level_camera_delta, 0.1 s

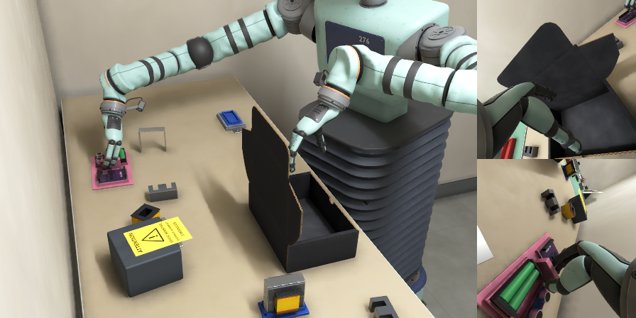R -335 710 1169, -33 94 -9, 26 0 -97, 25, tips 12 20 104, 17 58 105, 3 58 106. L 135 567 942, 0 100 0, 76 0 65, 81, tips 13 10 103, 18 -89 104, 3 -89 105. Base. Camera 1542, 0 52 86, 100 1 0

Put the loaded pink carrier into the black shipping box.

R500500500500500500490t500505500i500494500m500494500 L500500500 B500500500
